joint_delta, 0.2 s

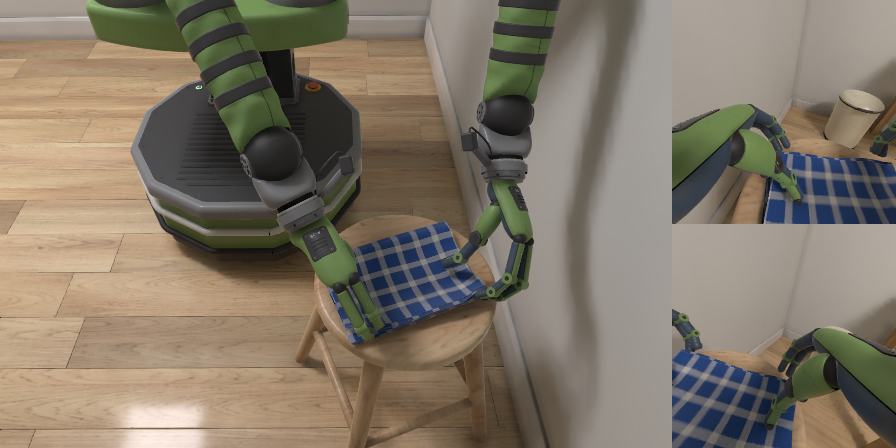R joints -39 84 -16 65 3 -7 23, 723 278 490, 6 36 -93, 95 25 16, 61, tips 15 3 145, 23 79 144, 6 79 144. L joints 37 49 2 104 -37 -29 43, 670 438 487, 36 -48 -80, -82 -57 -3, 60, tips 15 -3 145, 23 -78 144, 6 -79 144. Torso joints 206. Camera 1118 240 1105, -67 0 -74, 0 100 0

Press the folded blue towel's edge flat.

R500507495489501479499499t500499500i500500500m500500500 L500506499490502478491499t500501500i500500500m500499500
